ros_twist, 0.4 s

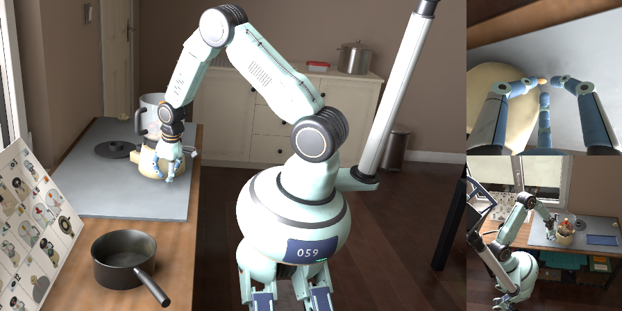R -436 -344 40, -18 -3 -98, 58 -81 -8, 25, tips 0 -21 146, 18 10 146, -18 11 146. Base. Camera 887 -473 694, -89 24 -39, 22 97 9

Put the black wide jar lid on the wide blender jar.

twist: {linear: {x: -0.004, y: 0.002, z: -0.020}, angular: {x: 0.02, y: -0.03, z: 0.00}}
gripper: {position: 0.025}
thumb: {thumb_x: 0.000, thumb_y: 0.000, thumb_z: 0.000}
index: {index_x: 0.000, index_y: 0.000, index_z: 0.000}
middle: {middle_x: 0.000, middle_y: 0.000, middle_z: 0.000}
cmd_vel: {linear: {x: 0.000, y: 0.000}, angular: {z: 0.000}}
